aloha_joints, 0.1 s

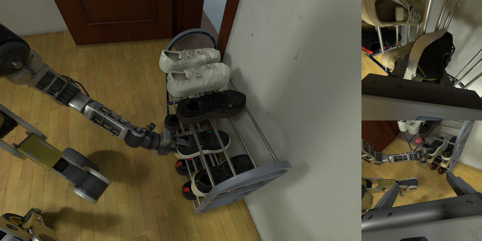R joints 57 42 -38 123 -76 79 -17, 346 -41 782, -7 77 -63, 100 3 -7, 110. L joints -21 17 3 96 -37 -33 -17, 395 415 389, 73 45 -51, 37 36 85, 56. Torso joints 103. Camera 514 117 1108, -23 48 -85, 88 48 4
[-0.360, 0.301, 0.044, 1.677, -0.648, -0.578, -0.290, 0.51, 0.996, 0.725, -0.659, 2.141, -1.323, 1.387, -0.296, 1.00, 0.103]

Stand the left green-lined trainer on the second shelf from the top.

[-0.361, 0.293, 0.048, 1.670, -0.665, -0.569, -0.283, 0.51, 0.996, 0.725, -0.659, 2.141, -1.323, 1.387, -0.296, 1.00, 0.103]
